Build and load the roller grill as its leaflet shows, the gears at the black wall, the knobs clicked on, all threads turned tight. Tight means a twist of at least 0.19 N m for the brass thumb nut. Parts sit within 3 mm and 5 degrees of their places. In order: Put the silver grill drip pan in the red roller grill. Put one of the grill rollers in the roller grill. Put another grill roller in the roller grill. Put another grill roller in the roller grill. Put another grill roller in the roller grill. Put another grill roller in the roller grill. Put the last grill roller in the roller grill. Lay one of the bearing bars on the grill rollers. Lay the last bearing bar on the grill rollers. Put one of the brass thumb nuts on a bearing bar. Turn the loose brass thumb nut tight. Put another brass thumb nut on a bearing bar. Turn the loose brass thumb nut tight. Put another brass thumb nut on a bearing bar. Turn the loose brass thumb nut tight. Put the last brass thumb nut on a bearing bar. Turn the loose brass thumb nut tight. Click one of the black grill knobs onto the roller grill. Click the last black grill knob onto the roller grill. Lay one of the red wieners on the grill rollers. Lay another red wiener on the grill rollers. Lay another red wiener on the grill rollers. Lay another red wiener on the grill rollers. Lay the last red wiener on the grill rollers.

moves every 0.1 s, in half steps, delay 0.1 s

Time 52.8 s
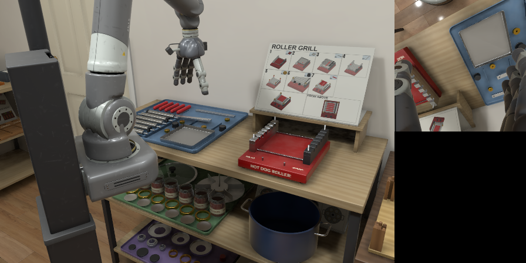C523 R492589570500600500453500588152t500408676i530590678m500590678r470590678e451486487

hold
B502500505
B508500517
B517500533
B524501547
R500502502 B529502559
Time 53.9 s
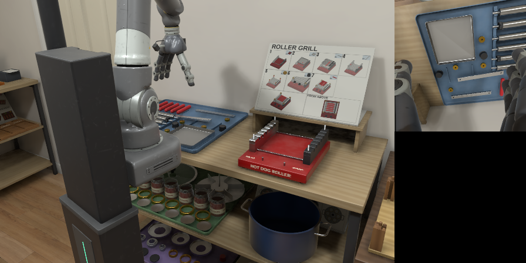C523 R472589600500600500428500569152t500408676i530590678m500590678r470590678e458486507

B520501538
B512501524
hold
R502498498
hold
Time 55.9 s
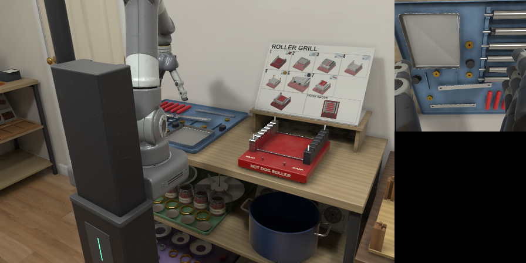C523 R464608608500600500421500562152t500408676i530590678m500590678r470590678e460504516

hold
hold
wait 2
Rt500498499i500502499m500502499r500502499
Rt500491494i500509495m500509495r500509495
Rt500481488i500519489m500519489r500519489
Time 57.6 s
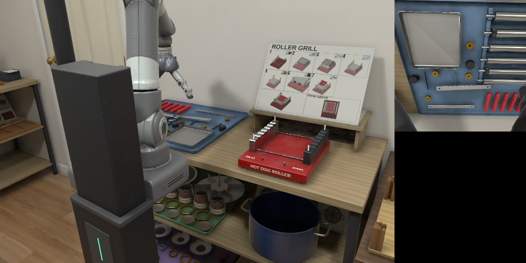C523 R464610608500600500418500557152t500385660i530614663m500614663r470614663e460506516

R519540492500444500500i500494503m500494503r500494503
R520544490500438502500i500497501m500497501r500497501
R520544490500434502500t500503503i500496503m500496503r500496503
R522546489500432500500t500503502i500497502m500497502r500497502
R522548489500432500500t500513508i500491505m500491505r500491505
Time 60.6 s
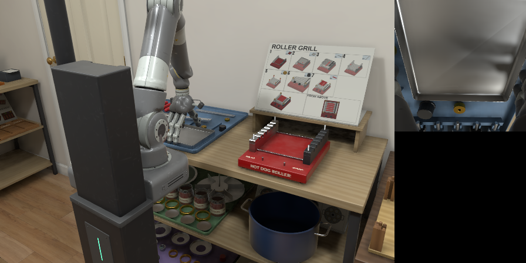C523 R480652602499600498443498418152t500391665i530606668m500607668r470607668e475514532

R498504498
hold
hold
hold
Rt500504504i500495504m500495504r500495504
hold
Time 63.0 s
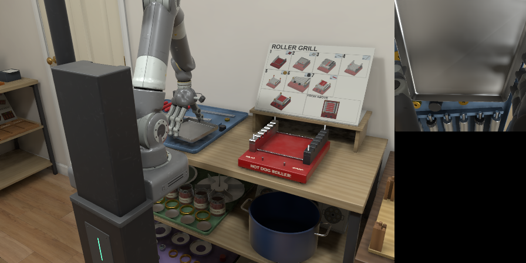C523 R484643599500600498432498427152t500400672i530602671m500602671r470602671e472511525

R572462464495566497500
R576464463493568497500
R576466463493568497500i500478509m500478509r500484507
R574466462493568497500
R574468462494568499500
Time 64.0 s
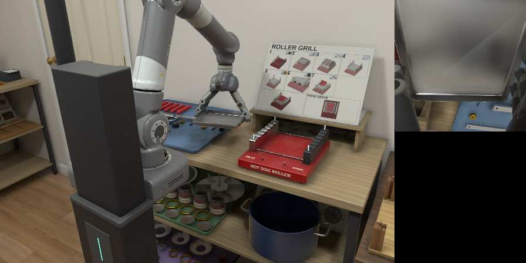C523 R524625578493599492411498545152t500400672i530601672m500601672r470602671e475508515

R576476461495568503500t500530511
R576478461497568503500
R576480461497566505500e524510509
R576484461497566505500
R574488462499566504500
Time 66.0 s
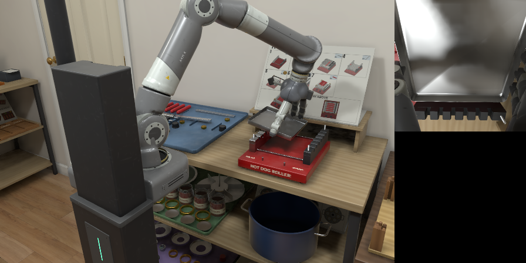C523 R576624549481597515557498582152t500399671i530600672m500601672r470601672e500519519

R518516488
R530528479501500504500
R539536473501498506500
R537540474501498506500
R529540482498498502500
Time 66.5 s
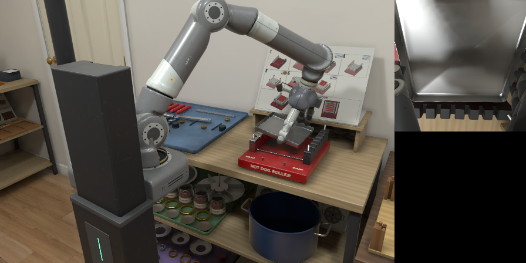C523 R583631544478596516556499583152t500399671i530600672m500601672r470601672e508523519

R512536491492500493500
R500532500484500481500
R495522505479500476500
R493512508481498477500
R497508507486498483500
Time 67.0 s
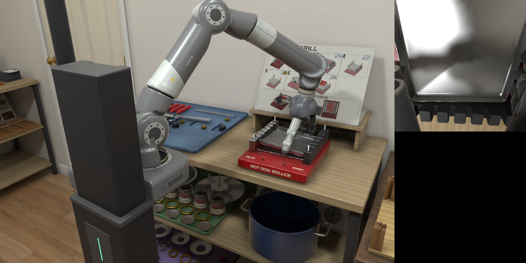C523 R586640543489599503556503583152t500399671i530600672m500601672r470601672e509526524

R500502510491498488500t500529511i500478508m500477508
R502500510
R501500506499500496500
R498504502505500495500
R498508500509498494500i500480508m500479508r500489505
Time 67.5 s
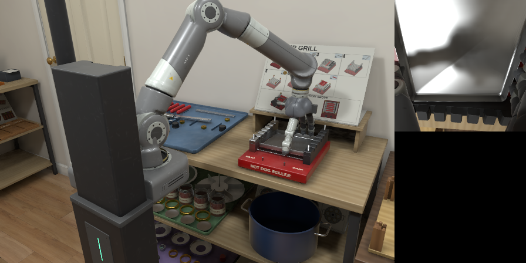C523 R586642544497600498556503583152t500398670i530599673m500599673r470600672e504524527

R498508500509500496500
R498504500
hold
hold
hold
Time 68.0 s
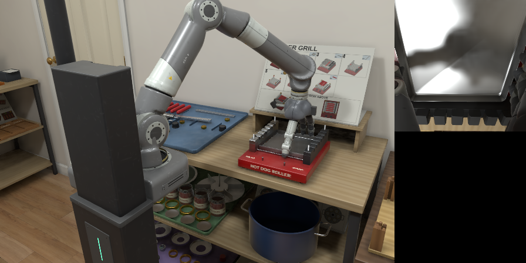C523 R586643544499600502556498583152t500398670i530599673m500599673r470600672e504523525

R498504500502500498500t500515507i500491504m500490504r500495502
Rt500499500i500499500m500500501r500499500
Rt500499499i500501499m500502499r500502499
Rt500498498i500503498m500503498r500503498
R500502500t500497498i500504497m500504497r500505497
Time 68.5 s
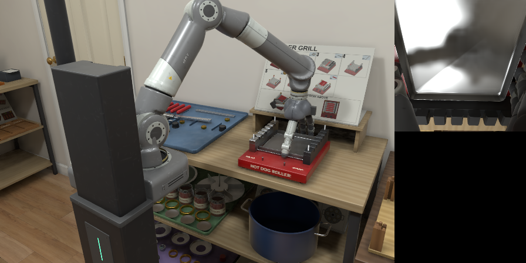C523 R586643544500600502556498583152t500395668i530601672m500601672r470601671e503523525

Rt500496497i500506496m500505496r500505497
Rt500496497
Rt500498498r500502498
Rt500499499
Rr500501499
Rm500501500
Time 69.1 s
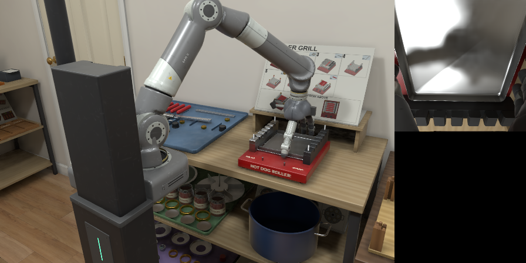C523 R586643544500600503556497583152t500391665i530606668m500606668r470606668e503523525

hold
R500492500
R500476500
R498454500
R498434500e476482491
R489420504e465476489
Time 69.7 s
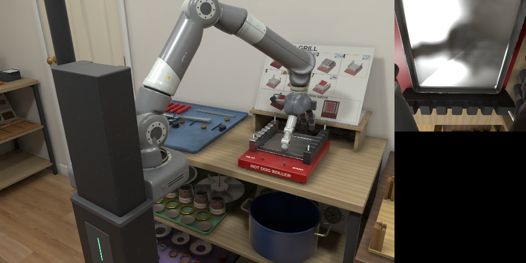C523 R586634544501600503556497583152t500391665i530606668m500607668r470606668e500520523

R466414515
R447424521496498501500
R436446528
R440466527497500503500
R455478520497500503500
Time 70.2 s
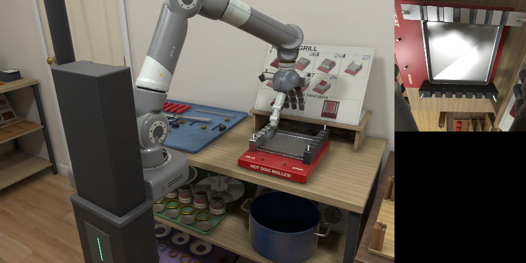C523 R574617550501600502556498583152t500391665i530606668m500607668r470607668e488513519

R476488511
R491496504
R498500500
hold
hold
R491500508t500508506i500492506m500490507r500492506
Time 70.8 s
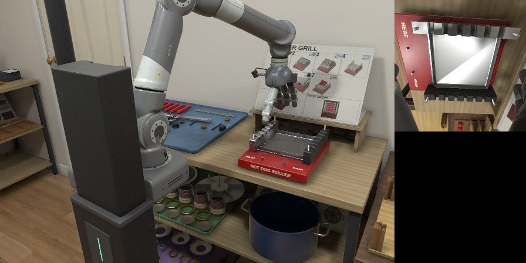C523 R570614552500600501556500583152t500391665i530606668m500607668r470607668e484511517

R479500519t500512508i500488508m500486509r500488508
R466500532498500500500t500513508i500487508m500486508r500488508
R453500541t500514507i500487506m500485505r500487506
R441502551498500500500t500511504i500488503m500487502r500488503
R433502559i500490502m500489501r500489502
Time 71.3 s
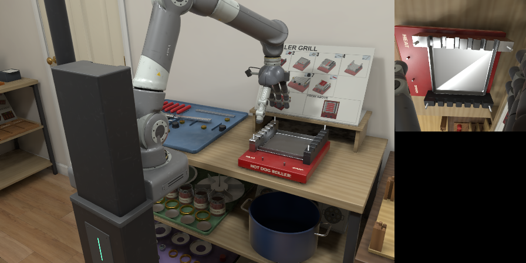C523 R563615558500600500556500583152t500403673i530593676m500591677r470594676e480510518

R430504564498500500500i500487501m500487500r500488501
R428504564498500502500i500488500m500488500r500487500
R428506564498500502500t500504500i500489500m500488500r500488500
R430508564498500502500t500512500i500489500m500488500r500488500
R430508564t500512500i500489500m500488500r500488500
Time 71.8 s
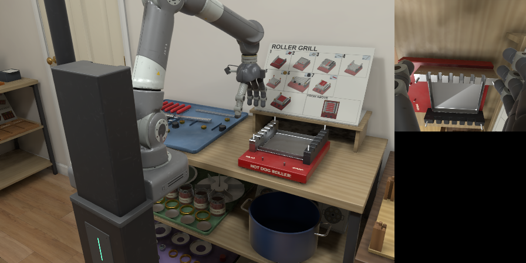C523 R544616576499600498556502583137t500412676i530574678m500571678r470573678e474509519

R430508564498500502500t500512500i500489500m500488500r500488500
R428510564t500510500i500489500m500488500r500488500
R428512564t500510500i500489500m500488500r500488500
R427512562498500502500t500511500i500488500m500488500r500488500
R429512562t500512500i500488500m500488500r500488500
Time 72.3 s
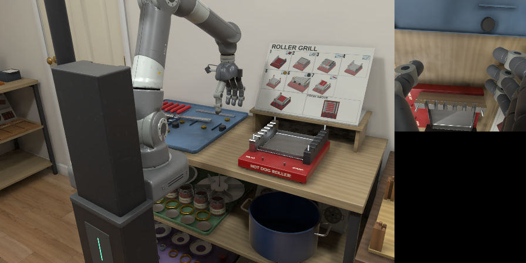C523 R525618594498600496556504583102t500428676i530558678m500553678r470556678e470510525

R430514564t500512500i500488500m500488500r500488500e481514535
R429514562t500512500i500488500m500488500r500488500
R430514564498498502500t500512500i500488500m500488500r500488500
R430516564t500511500i500488500m500488500r500488500
R432516564t500511500i500488500m500488500r500488500
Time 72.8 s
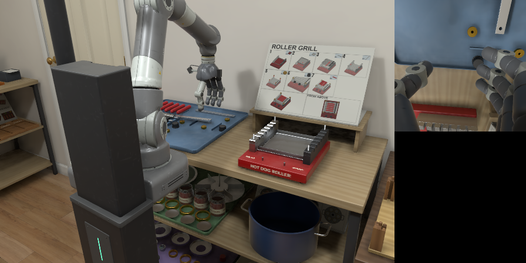C523 R505622612497600494556507583069t500444676i530540678m500536678r470539678e466514535

R427516562500500502500t500511500i500487500m500495500r500489500
R429516562t500512500i500494500m500495500r500495500
R432520564498500500500t500512500i500495500r500496500
R429520562t500513500
R429520562500500502500t500513500
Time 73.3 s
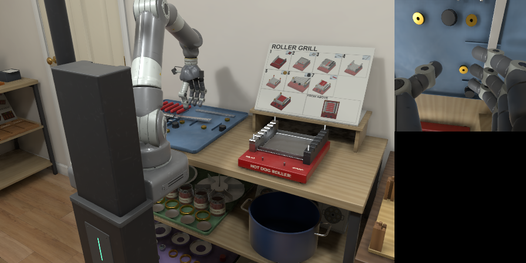C523 R486627630496600493556509583042t500460676i530526678m500525678r470526678e462522547

R429518562500500502500t500504499i500497500m500498500r500498500
R429520562500500502500t500511496i500493498m500494498r500494498
R431520562t500503499i500499500m500499500r500499500
R431520562500500502500t500511498i500496499m500496499r500496499
R431520562498500502500t500500502i500503501m500503501r500503501
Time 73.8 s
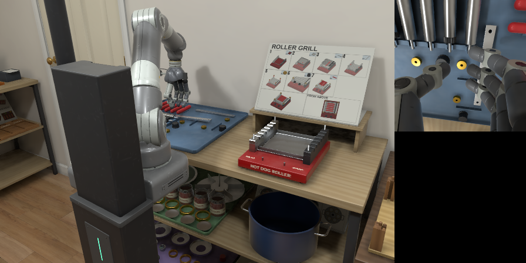C523 R467632648495599491556510582024t500473674i530521677m500521677r470521677e456533561

R433520559
R443518551
R453514541t500499500i500502500
R468510531
R480506521500500502500m500501500
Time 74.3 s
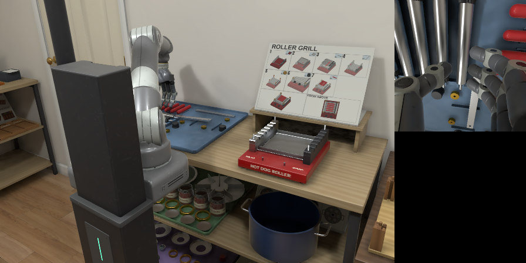C523 R451637663494599490556512582026t500474676i530523678m500523678r470524678e450549573

R491502508
R498500502
hold
hold
R500512498
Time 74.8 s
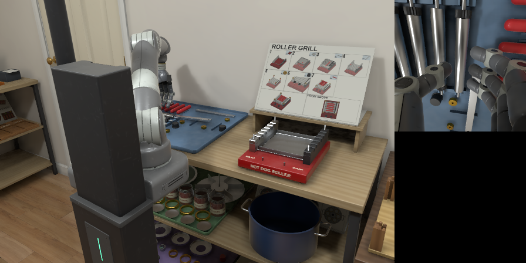C523 R448638666493599490556512582027t500474676i530524678m500524678r470524678e450553575

R500526498
R500538498
R500540500
R500534500
R500526500
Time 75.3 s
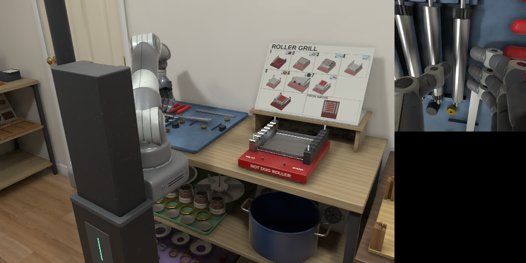C523 R448647665493599490555512582027t500474676i530524678m500524678r470524678e450555576

R500514498
hold
hold
hold
Rt500499500i500496500m500496500r500496500
Ri500495500m500495500r500495500
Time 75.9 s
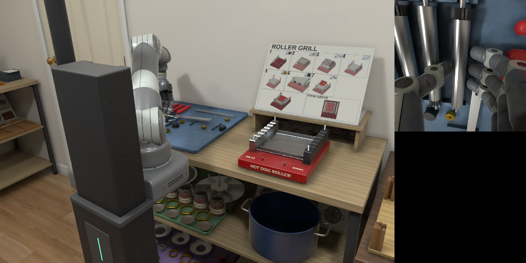C523 R448649665493599490556512582027t500474676i530524678m500524678r470524678e450555576

Ri500495500r500495500
Ri500495500m500495500r500495500
Ri500495500m500495500r500495500
Ri500498500m500495500r500500499
Rt500504499i500498499m500498499r500498499
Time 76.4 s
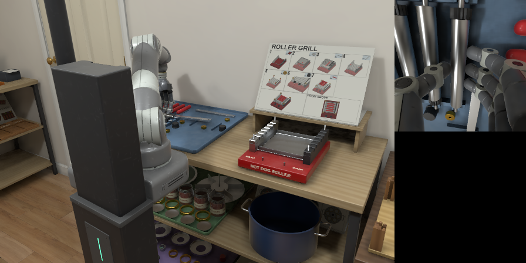C523 R448649665493599490556512582022t500473676i530518679m500518678r470518679e450555576

Rt500513495i500494497m500495497r500494497
Rt500522491i500489495m500490495r500488496
Rt500524490i500488495m500488495r500487495
Rt500523491
Rr500488496
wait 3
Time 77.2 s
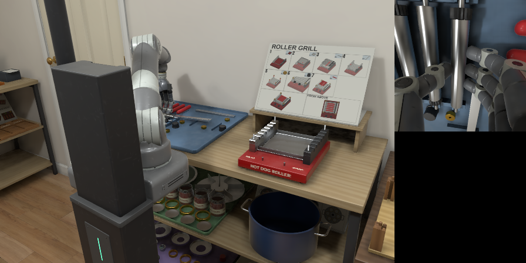C523 R448649665493599490556512582018t500475675i530517678m500517677r470517677e450555576

R500482500
R502466498500502500500
R512458489498508500500
R525460474496518501500
R545462454497530503500e511442465
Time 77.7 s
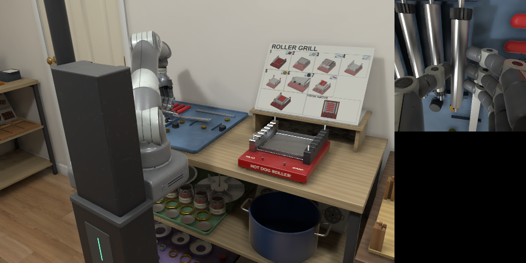C523 R449643663493599490559513580018t500475675i530517678m500517677r470517678e450553575

R562466436495542503500
R576468423493552506500
R583472417493558508500
R584474413493560508500
R581474411493558508500
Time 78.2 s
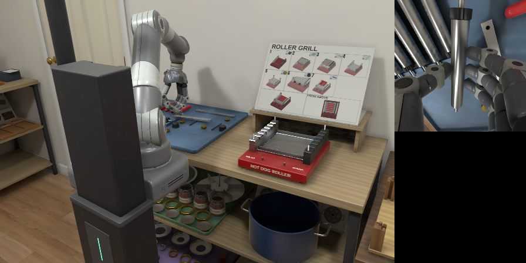C523 R467634644483598491587519544018t500475675i530517678m500517677r470517678e456534562

R584476413493558508500
R586478412495558507500
R582478413496558509500
R578478416498556509500
R582480415498556509500
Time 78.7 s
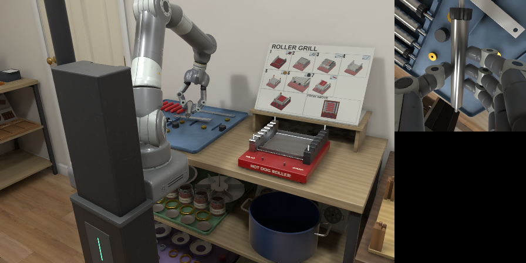C523 R489628619472596501596528491018t500475675i530517678m500517677r470517678e463519544

R584480415500558510500
R588482416502560510500
R589482418502560508500r500487495e512478450
R591482419502560508500
R590484424504560507500
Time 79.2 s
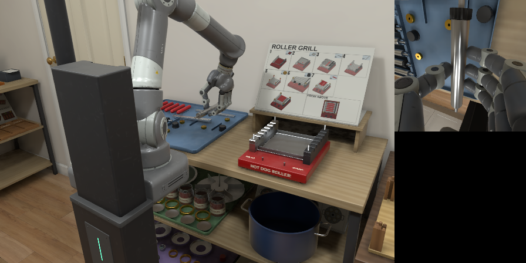C523 R513623596470593520573536442018t500475675i530517678m500517677r470517678e468511527

R595486427506560507500
R598486430506560507500
R601488436507560505500
R604490441507562503500
R606492449507562503500
